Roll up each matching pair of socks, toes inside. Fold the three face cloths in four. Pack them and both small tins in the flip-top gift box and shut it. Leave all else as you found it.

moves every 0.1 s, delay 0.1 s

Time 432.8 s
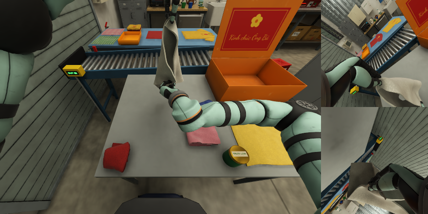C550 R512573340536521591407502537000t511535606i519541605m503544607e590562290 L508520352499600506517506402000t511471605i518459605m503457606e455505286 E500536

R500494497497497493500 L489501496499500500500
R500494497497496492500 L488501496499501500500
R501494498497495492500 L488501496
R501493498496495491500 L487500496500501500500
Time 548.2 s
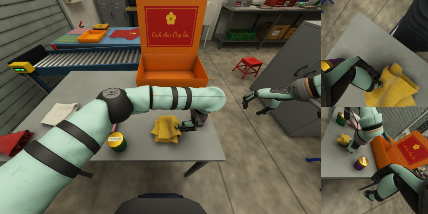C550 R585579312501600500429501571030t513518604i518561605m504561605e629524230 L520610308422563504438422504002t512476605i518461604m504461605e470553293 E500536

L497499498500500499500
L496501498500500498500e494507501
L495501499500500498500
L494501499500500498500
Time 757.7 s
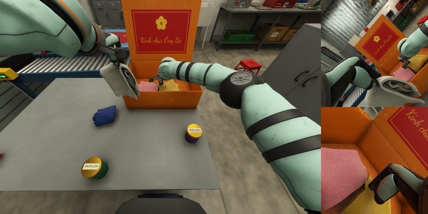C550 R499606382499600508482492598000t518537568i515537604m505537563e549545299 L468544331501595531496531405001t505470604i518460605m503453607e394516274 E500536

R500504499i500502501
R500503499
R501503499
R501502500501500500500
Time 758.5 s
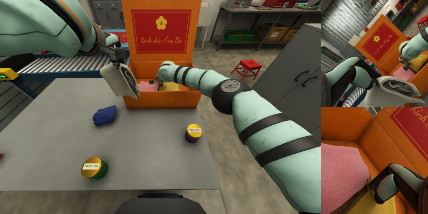C550 R499610385498599510482490598000t518537568i515540605m505537563e545550298 L468544331501595531496531405001t505470604i518460605m503453607e394516274 E500536

R502499503504500500500
R501499504503500500500
R501499504503500501500
R502498503
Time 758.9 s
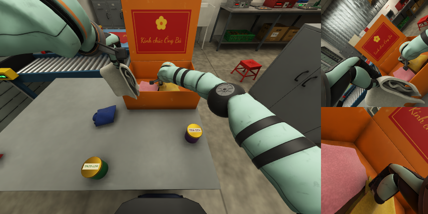C550 R499611388497599514482485597000t518537568i515540605m505537563e543552297 L468544331501595531496531405001t505470604i518460605m503453607e394516274 E500536

R502498502502500500500
hold
hold
hold
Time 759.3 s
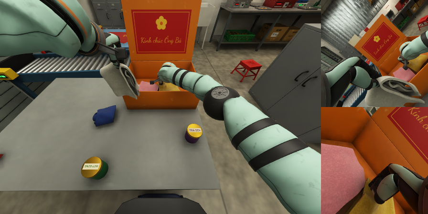C550 R499611390497599517482483597000t518537568i515540604m505537563e541555297 L468544331501595531496531405001t505470604i518460605m503453607e394516274 E500536

hold
hold
R502497495
hold
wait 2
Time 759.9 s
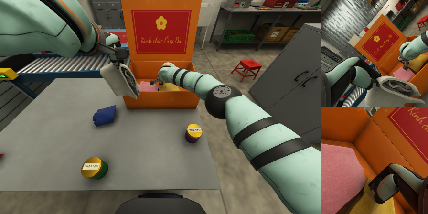C550 R499611390497599517482483597000t518537568i515540605m505537563e542554297 L468544331501595531496531405001t505470604i518460605m503453607e394516274 E500536

R502493496
R503488495
R504485494
R504484493e509484502
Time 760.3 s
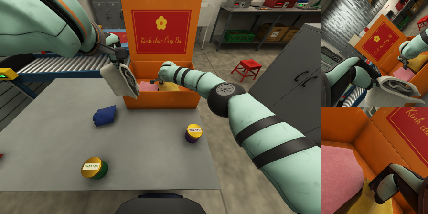C550 R500609389497598517482483597000t518537568i515540605m505537563e544551298 L468544331501595531496531405001t505470604i518460605m503453607e394516274 E500536

R504482493
R504481492
R505479492
R507477492 L501498499
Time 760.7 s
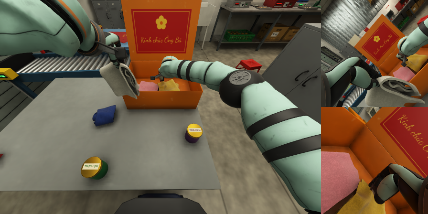C550 R501602387497598517482482597000t518537568i515540605m505537563e549543298 L468544331501595531496531405001t505470604i518460605m503453607e394516274 E500536

R509475491499499501500
R510473490499498500500 L501497500
R512471489499497500500 L501497501
R513470489499497500500 L501497501501500500500
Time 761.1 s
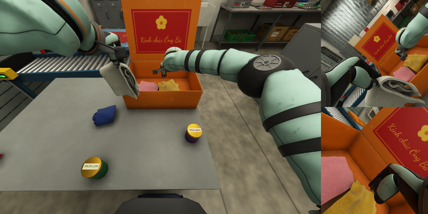C550 R504591384497599517481483597000t518537568i515540605m505537563e556534298 L468544331501595531496531405001t505470604i518460605m503453607e394516274 E500536

R514471488499497500500 L501496501
R513472487499496500500e517483495 L501496501501499500500
R514474487498496500500 L501496501
R514477487498496500500 L501496501
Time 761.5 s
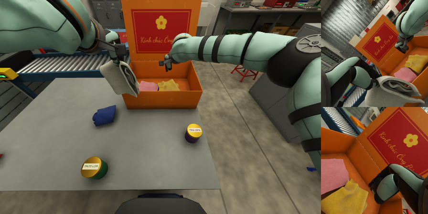C550 R509579380496599516476484596000t518537568i515540605m505537563e566525295 L468543332501595532497532405001t505470604i518460605m503453607e395516275 E500536

R513481486499495499500 L500497502
R512485486499495499500 L500497503501500500500
R512489485498495500500 L501496504
R511492483498495500500 L502496506501499500500
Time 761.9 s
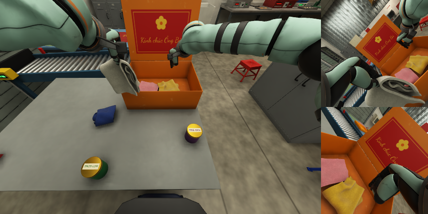C550 R514572375496599514470485594000t518537568i515540605m505537563e575519292 L468542334501595532497532405001t505470604i518460605m503453607e395516275 E500536

R511493482499494500500 L503496509
R512493480499493499500 L504496511502499500500
R512494479498492499500 L505496514502499500500
R512494478498491499500 L505496517502499500500
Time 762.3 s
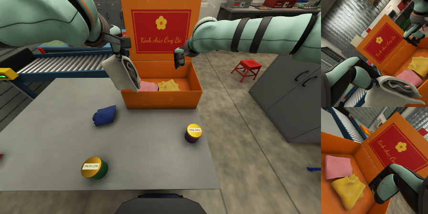C550 R520569367495599512461487591000t518537568i515540605m505537563e584517288 L469541338501594534498534406001t504470604i518460605m503453607e397516277 E500536

R512494476498491499500 L506496519502499500500
R511494475498491499500e519499489 L506496520502499500500
R510495475498490499500e518500489 L506496521502498500500
R510496475497489499500e516501490 L507496522
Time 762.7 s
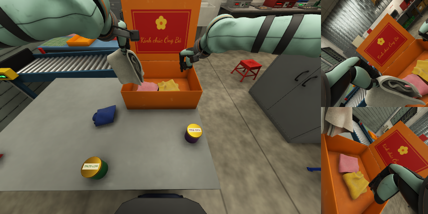C550 R525567357495599510449489585000t518537568i515540605m505537563e593516283 L471540347500594535500535406001t504470604i518460605m503453607e402518281 E500536

R510496475497489499500 L507496523502499500500
R509496475498489499500 L507496523503499500500
R508497475498489499500 L507497522503499500500
R507497475498490499500 L507497522503498500500
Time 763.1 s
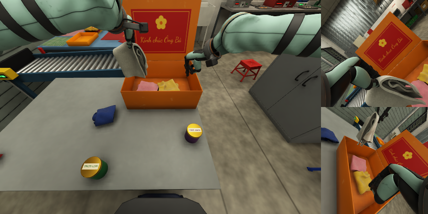C550 R529565346495600506435492576000t518537568i515540605m505537563e602516277 L474539358499593537502537407001t504470604i518460605m503453607e408519286 E500536

R505498476499490499500 L507497521
R504499477499490499500 L506498520503499500500
R503500477498489499500 L506499520504499500500
R503502476498489499500 L507502520504499500500
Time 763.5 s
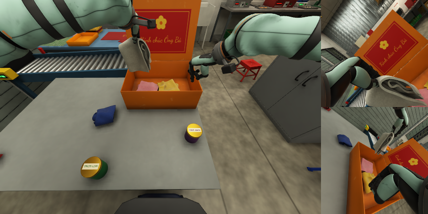C550 R531565337496600505425494566000t518537568i515540605m505537563e608517272 L477539367498592539503539408001t504470604i518460605m503453607e415521290 E500536

R502504476499488499500 L507505521504499500500
R502507475499487499500 L507508522504499500500
R502509475499487499500 L508510522504498500500
R501511475499487499500 L508512523504498500500e523510508
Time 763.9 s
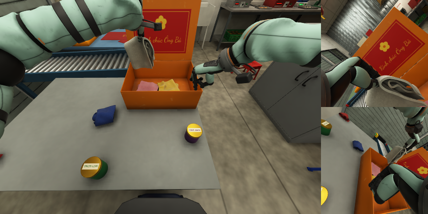C550 R533567325497600503414496550000t518537568i515540605m505537563e612520268 L480541378497590544505544410000t504469604i518460605m503453607e423525294 E500536

R501512475499486499500 L508513522505499500500e522510507
R501512475499486499500 L508514521505499500500
R501512477499487499500 L507515520504499500500
R500511479499488499500 L507514519504499500500
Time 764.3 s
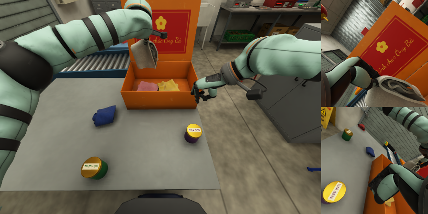C550 R534573315498600502405497531000t518537568i515540605m505537563e616523265 L484548389495587548507549413000t504469604i518460605m503453608e432529297 E500536

R500510481499490499500 L506512517504499500500
R501509483499491499500 L505511515504499500500
R500507485499492499500 L504509511504499500500
R500505489500494499500e499500501 L503506508
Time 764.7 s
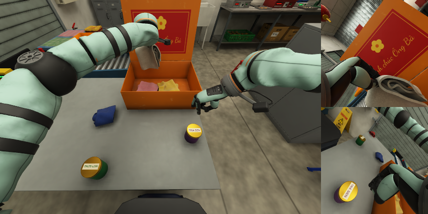C550 R534578307499600501402499517000t518537568i515540605m505537563e618526264 L487554397494585552508552415000t504469604i518460605m503453608e441534298 E500536

R499502493
R499499497499499500500
L498497498
hold
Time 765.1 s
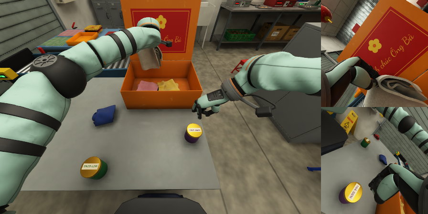C550 R535579303500600500401500510000t518537568i515540605m505537563e618525263 L488556400494584554509554416000t504469604i518460605m503453608e445536298 E500536

hold
hold
R498499500
R497499501
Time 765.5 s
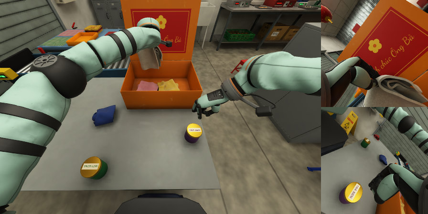C550 R535580304499600500401500510000t518537568i515540605m505537563e618525263 L488556400494584554509554417000t504469604i518460605m503453608e445536298 E500536

R497499500 L498499497
hold
L498498498
hold
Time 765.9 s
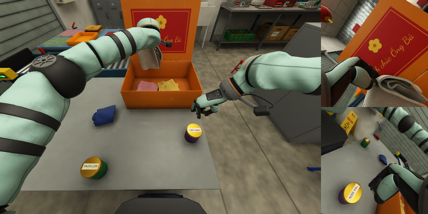C550 R534580304500600500401500510000t518537568i515540605m505537563e617525264 L488556400494584554509554417000t504469604i518460605m503453608e444536298 E500536

hold
hold
Rt500500503i499505501m500500501
Rt499497519i499518504m500502513
Rt497480534i499532503m499512530
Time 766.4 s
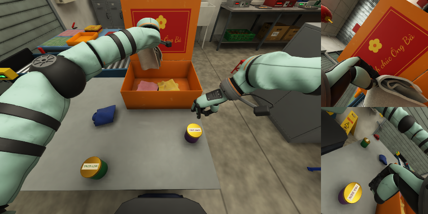C550 R534580304500600500401500510000t518537570i515542605m505536564e617525264 L488556400494584554509554417000t504469604i518460605m503453608e444536298 E500536

Rt496459532i502543499m498538539
Rt496457516i504531497m499549527
Rt498471502i504520496m500536511
Rt499487497m500521501
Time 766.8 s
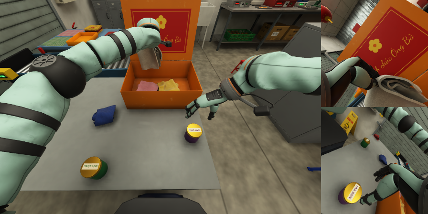C550 R534580304500600500401500510070t513498605i517583606m503577605e617525264 L488556400494584554509554417000t504469604i518460605m503453608e444536298 E500536

hold
hold
hold
Rt500499500
hold
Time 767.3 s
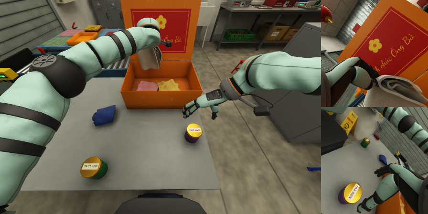C550 R534580304500600500401500510081t513490603i518589604m503590605e617525264 L488556400494584554509554417000t504469604i518460605m503453608e444536298 E500536

hold
hold
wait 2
L498503499501500500500
L496509500
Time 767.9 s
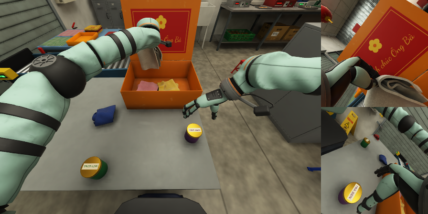C550 R534580304500600500401500510081t513489603i518589604m503590605e617525264 L488556400494584554509554417000t504469604i518460605m503453608e444536298 E500536

L495512501502500500500
L494514502503500500500
L494516502
L494517502502500500500
